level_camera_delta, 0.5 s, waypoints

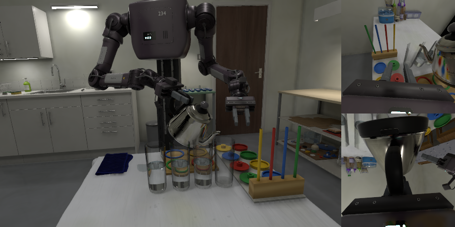R 58 115 727, 68 36 -64, 68 0 73, 18. L 258 208 732, -17 54 -82, -98 0 21, 30. Base. Camera 395, -1 22 98, 100 4 0

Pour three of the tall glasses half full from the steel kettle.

R507491493507500508483 L500500500 B500500500
